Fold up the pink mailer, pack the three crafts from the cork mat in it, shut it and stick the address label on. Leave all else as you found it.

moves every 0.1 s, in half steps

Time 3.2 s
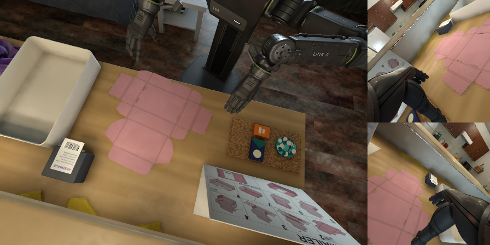C571 R478619356500600500439500421081t513490603i518589604m503590605r489590602l476588586e466570447 L557635318500600500561500579080t513510603i518411604m503410605r489410602l476412586e647590340

B499530485
B499524488
B500517491
B500511494
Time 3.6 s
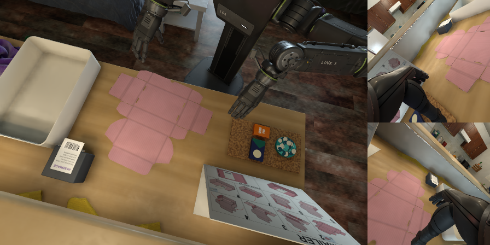C571 R482619354500600500437500423081t513490603i518589604m503590605r489590602l476588586e475570446 L561635313500600500563500577080t513510603i518411604m503410605r489410602l476412586e651590332

hold
hold
hold
hold
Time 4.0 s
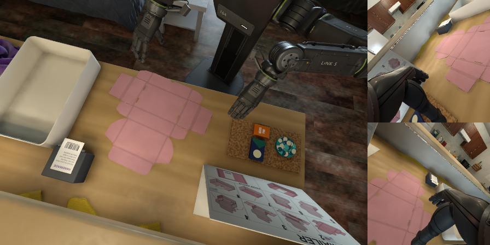C571 R482619354500600500436500423081t513490603i518589604m503590605r489590602l476588586e476570445 L560635313500600500564500577080t513510603i518411604m503410605r489410602l476412586e652590331

hold
hold
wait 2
L499498502
L489498500497506501500
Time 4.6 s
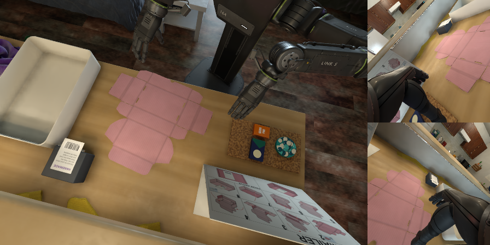C571 R482619354500600500437500423081t513490603i518589604m503590605r489590602l476588586e476570445 L560635313500600500564500577080t513510603i518411604m503410605r489410602l476412586e652590331

L472498496494514500500e480508486
L449498494491526501500e463512478
L426500492487536502500e445524469
L404502495485544507500e434534465
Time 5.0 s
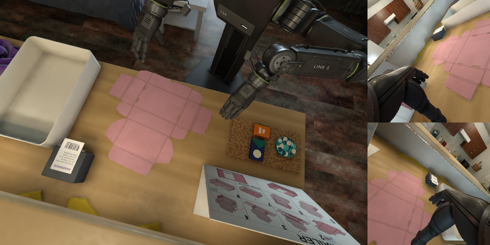C571 R482619354500600500436500423081t513490603i518589604m503590605r489590602l476588586e476570445 L551635311499600495575504566080t513510603i518411604m503410605r489410602l476412586e647592328

L389506496483550511500e425550462
L381510499484552515500e426568462
L382516502484552520500e427584467
L391522501485546522500e429596474
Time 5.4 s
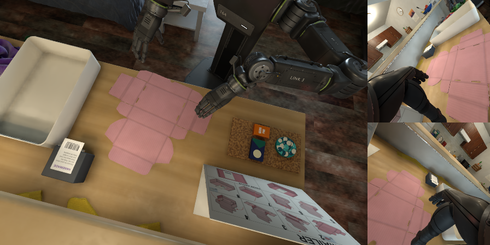C571 R482619354500600500436500423081t513490603i518589604m503590605r489590602l476588586e476570445 L531637311488599488590516540080t513510603i518411604m503410605r489410602l476412586e634601322

L405524497489538524500e439596482
Re499504497 L424524493492528523500e450592490
L443522492495520519500e463576497
L462518493496512516500e478560501
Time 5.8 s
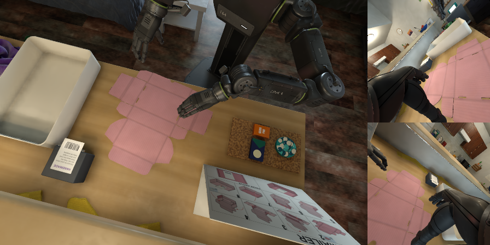C571 R482619354500600500436500423081t513490603i518589604m503590605r489590602l476588586e476570445 L518640310476596486593527525080t513510603i518411604m503410605r489410602l476412586e625617319

L480512497e487536502
L492504499498502506500
hold
hold
hold
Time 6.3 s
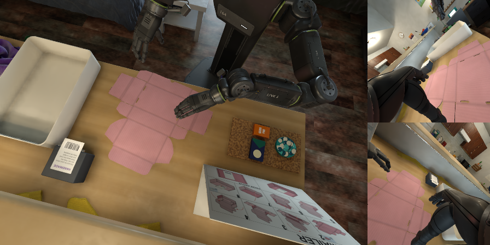C571 R482619354500600500436500423081t513490603i518589604m503590605r489590602l476588586e476570445 L516642309471595486592531522080t513510603i518411604m503410605r489410602l476412586e624621320

hold
hold
L501498504
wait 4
R504500501499500497500
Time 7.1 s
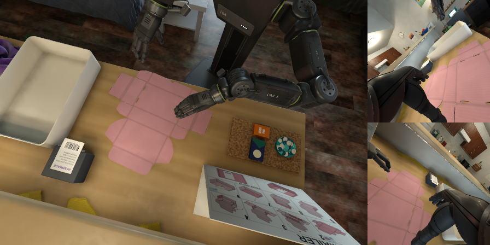C571 R482619354500600500437500423081t513490603i518589604m503590605r489590602l476588586e476570445 L516642309471595486592531522080t513510603i518411604m503410605r489410602l476412586e624621320

R515504499497502486500
R532508493494506470500e495508496
R552512487489512449500e491514495
R571510481485518431500e489518496
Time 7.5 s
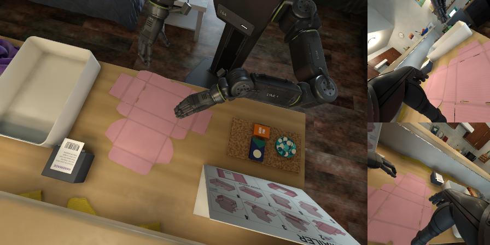C571 R489620352519598496434510425081t513490603i518589604m503590605r489590602l476588586e475571445 L516642309471595486592531522080t513510603i518411604m503410605r489410602l476412586e624621320

R587502477484526411500e484528496
R598486470482534391500e481536495
R601462462485542371500e478542496
R592434457487552355500e475548499
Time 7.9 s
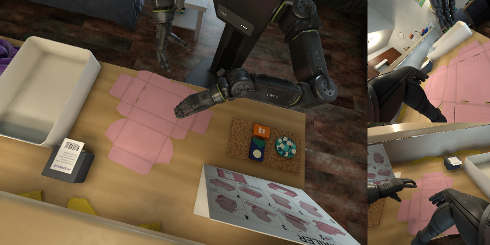C571 R507617345571566477438545436081t513490603i518589604m503590605r489590602l476588586e472576445 L516642309471595486592531522080t513510603i518411604m503410605r489410602l476412586e624621320

R569406451493562338500e472554500
R531386445500572325500e471558502
R481376440511578312500e473560505
R428382440519580303500e474562507
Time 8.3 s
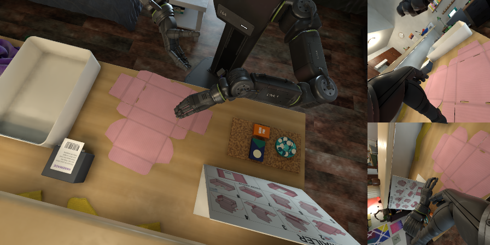C571 R513598336584492446478585452081t513490603i518589604m503590605r489590602l476588586e468585445 L516642309471595486592531522080t513510603i518411604m503410605r489410602l476412586e624621320

R378404445527582297500e476564508
R334440454533582293500e477566511
R307490468538578290500e479568511
R297542485541576289500
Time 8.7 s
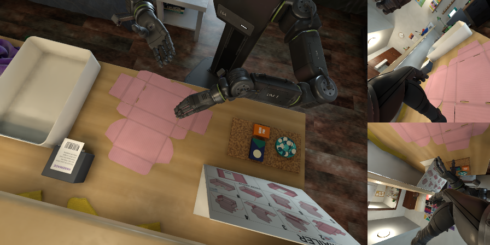C571 R481584325489449415568559456081t513490603i518589604m503590605r489590602l476588586e464595447 L516642309471595486592531522080t513510603i518411604m503410605r489410602l476412586e624621320

R307590504543572294500
R334628522544568303500
R369648539545564314500e490550516
R409658550544560327500e492548521
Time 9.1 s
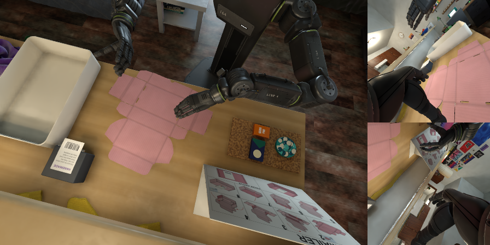C571 R452608329435523428571484431081t513490603i518589604m503590605r489590602l476588586e462604451 L515642309471595486592531522080t513510603i518411604m503410605r489410602l476412586e624621320

R445652559543554341500e494544517
R476638559539548359500
R498616559536542379500
R515594552531534398500
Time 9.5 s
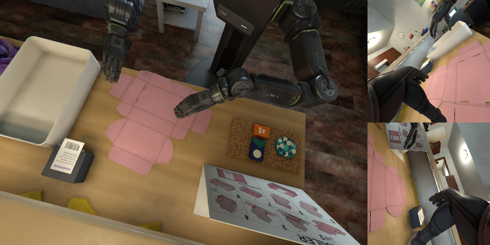C571 R448633340464582456523462410081t513490603i518589604m503590605r489590602l476588586e461611454 L515642309471595486592531522080t513510603i518411604m503410605r489410602l476412586e624621320

R520570545528526419500
R519548535520518439500
R515528523514512461500
R510514512508506479500
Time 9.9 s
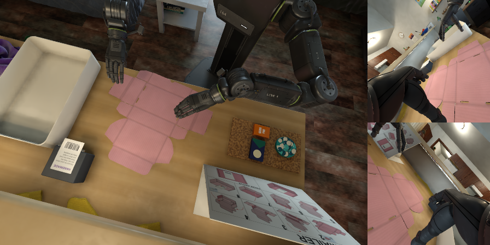C571 R452642346491594468500468405081t513490603i518589604m503590605r489590602l476588586e460614456 L515642309471595486592531522080t513510603i518411604m503410605r489410602l476412586e624621320

hold
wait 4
R501496503
R503496503
hold
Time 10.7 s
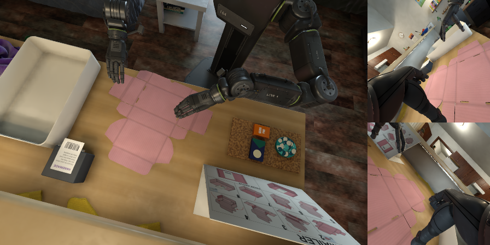C571 R452643346493595469499469405081t513490603i518589604m503590605r489590602l476588586e460614456 L515642309471595486592531522080t513510603i518411604m503410605r489410602l476412586e624621320

hold
R502498501
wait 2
R502504501e499512496 L502506501e496510501
R501518503e499524496 L502518501e498522499
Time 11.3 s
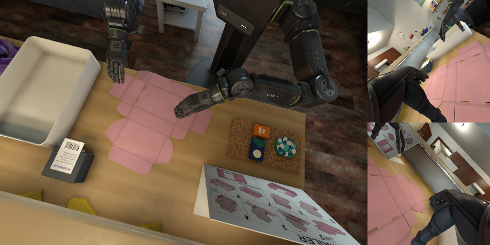C571 R452643346493595469499469405081t513490603i518589604m503590605r489590602l476588586e460614456 L515642309471595486592531522080t513510603i518411604m503410605r489410602l476412586e624621320

R501532503e501538496 L502532501e498536499
R499536502e501540496 L502536501e498540499
R502526501e499530496 L501526503e500528500
Le496518501
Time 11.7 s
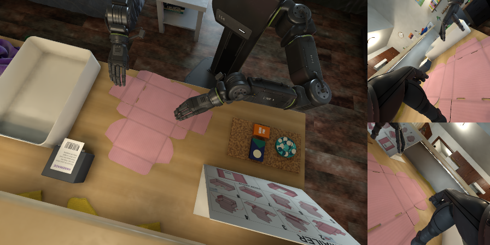C571 R452648346493595469499469405081t513490603i518589604m503590605r489590602l476588586e460620456 L516647309471595486592531522080t513510603i518411604m503410605r489410602l476412586e624627320

hold
hold
L502500501
hold
Lm500501500r500501500
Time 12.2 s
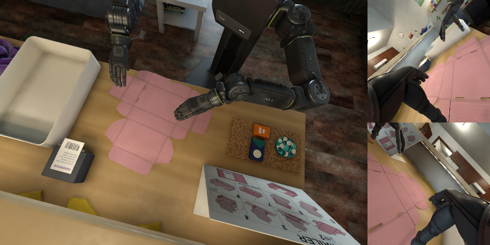C571 R452649346493595469499469405081t513490603i518589604m503590605r489590602l476588586e460621456 L516648309471595486593531522080t513510603i518411604m503410605r489410602l476412586e624628320

R501518503t500506501i500494501m500494500r500494500l500496502 L502518501t500494501i500506501m500506500r500506500l500504502
R499550502t500511501i500489501m500488500r500488500l500491504 L501550498t500489501i500511501m500512500r500512500l500509504
R499582502500502500500t500511501i500488501m500488500r500488500 L501582498t500488501i500512501m500512500r500512500
R499600502t500512500i500489500m500488500r500488500l500495503 L499602496t500488500i500511500m500512500r500512500l500505503
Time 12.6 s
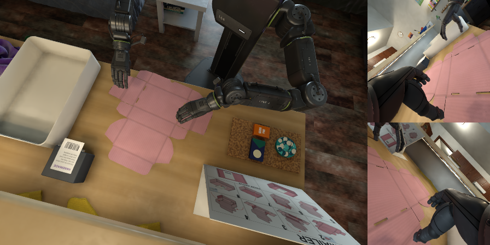C571 R452658347493595469498469405064t513501605i518577606m503578605r490578602l476580589e460624456 L515657309471595486592531522063t513499605i518423606m503423605r490422602l476420589e624631320

R499594502t500512500i500489500m500488500r500489500l501493503 L501596498500502500500t500489500i500511500m500511500r500511500l501507503
R501576503t500506500i500498500m500499500r500495500l501493502 L500580500t500494500i500502500m500502500r500505500l501507502
R501556503t501518498i500491499m500495499r500496500l500492501 L502558501t501481498i500509499m500505499r500504500l500508501e499520504
R501542503t500502500i500497500m500497500r500498500l500495500 L502544501t500497500i500503500m500503500l500505500
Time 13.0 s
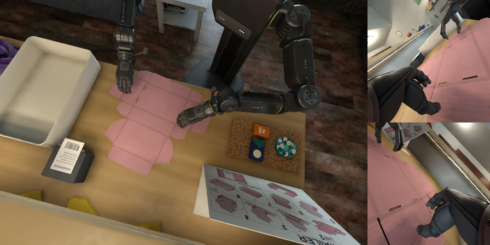C571 R452671347492595469498469405041t513515604i518567605m503570605r490570602l477571592e461630456 L515671309471595487593531521040t513484604i518433605m503430605r490430602l477429592e625637322

R502528501t500511498i500493499m500494499 L502530501t500489498i500508499m500506499
R502514501t499494500i500501500m500499500 Lt499506500i500499500m500501500
Ri500502500 Lt500507500i500498500
Rt500491501 Lt500510501
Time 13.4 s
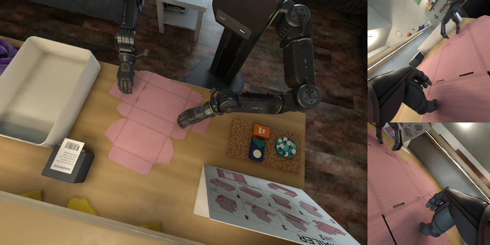C571 R452673347492595469498469405037t512517603i518567605m503568605r490569602l477570592e461631456 L515672309471595486593531521036t512482603i518433605m503433605r490431602l477430592e625638322

Rt501490501 Lt501511501
Rt501489501 Lt501512502
Rt501488501 Lt501513502
Rt501487501 Lt501514501
R508508503t501486501 L504510495t501515501
R517508506t501485501e499494508 L507510488t501516500
